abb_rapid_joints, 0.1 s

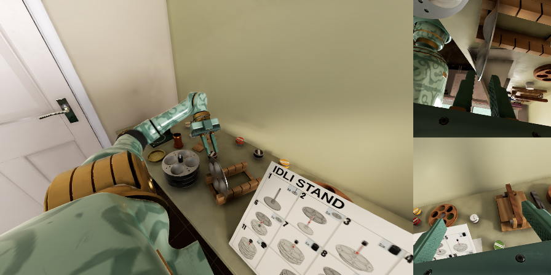R joints 30 110 19 135 -105 64 29, 440 -296 455, 85 18 -50, 22 -98 1, 110. L joints 12 68 16 95 -117 140 43, 369 420 190, -9 -70 -70, 99 -14 1, 22. Torso joints 284. Base. Head 59 34. Camera 134 76 537, 43 70 -56, 85 -52 0
T_ROB_R: MoveAbsJ [29.7,110.2,18.8,135.1,-104.7,64.1,28.5], vmax, fine, tool0;
T_ROB_R: g_MoveTo 110.0;
T_ROB_L: MoveAbsJ [11.9,68.2,15.7,95.1,-117.5,140.3,43.0], vmax, fine, tool0;
T_ROB_L: g_MoveTo 21.6;
Set_torso [283.7];
Set_base [0.0,0.0,0.0];
Set_head [58.6,34.3];

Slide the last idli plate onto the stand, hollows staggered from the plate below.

T_ROB_L: MoveAbsJ [11.6,67.8,15.3,94.9,-117.7,139.8,42.7], vmax, fine, tool0;
Set_head [58.5,34.3];
